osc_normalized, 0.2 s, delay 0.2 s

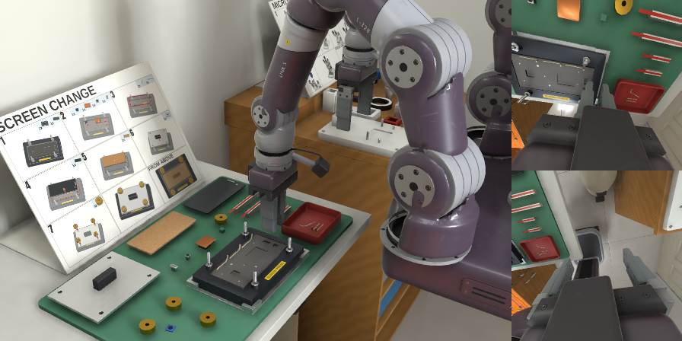R 345 -187 176, 0 0 -100, 0 -100 0, 94. L 361 119 68, 0 -1 -100, 1 -100 1, 16. Base. Camera -127 947 682, 47 -75 -47, -84 -54 1

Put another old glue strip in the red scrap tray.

[0.001, 0.002, 0.000, 0.000, 0.000, 0.000, -1.00, 0.036, 0.131, -0.043, 0.000, 0.000, 0.000, 0.66, 0.000, 0.000, 0.000]
